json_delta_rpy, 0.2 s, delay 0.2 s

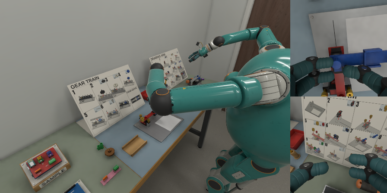R 528 -267 236, 72 27 -63, 36 -93 1, 30, tips 0 -24 129, 12 23 131, -12 23 131. L 467 238 84, -1 0 -100, -99 16 1, 12, tips 0 15 129, 12 -16 132, -12 -14 131. Base. Camera 38 826 589, 57 -65 -51, -76 -65 -2

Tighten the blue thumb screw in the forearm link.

{"left": {"position": {"x": 0.1, "y": -0.5, "z": -0.3}, "grip": 0.03, "thumb": {"thumb_x": 0.0, "thumb_y": -1.9, "thumb_z": 0.1}, "middle": {"middle_x": 0.0, "middle_y": 2.6, "middle_z": 0.1}}}
